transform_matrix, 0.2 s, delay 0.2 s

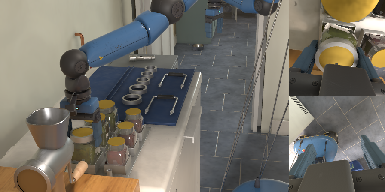R 507 -351 86, 0 0 -100, 0 -100 0, 94. L 263 795 88, -1 0 -100, -92 -39 1, 75. Base. Camera -559 1521 677, 58 -71 -40, -79 -62 -5
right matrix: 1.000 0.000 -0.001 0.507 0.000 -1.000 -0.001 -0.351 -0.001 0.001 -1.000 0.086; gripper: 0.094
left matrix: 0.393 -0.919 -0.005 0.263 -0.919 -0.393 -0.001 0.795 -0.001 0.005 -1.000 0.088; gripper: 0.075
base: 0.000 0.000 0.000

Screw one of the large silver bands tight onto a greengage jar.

right matrix: 1.000 0.000 0.000 0.506 0.000 -1.000 0.000 -0.352 0.000 0.000 -1.000 0.085
left matrix: 0.519 -0.855 -0.005 0.262 -0.855 -0.519 -0.001 0.794 -0.001 0.005 -1.000 0.089; gripper: 0.063
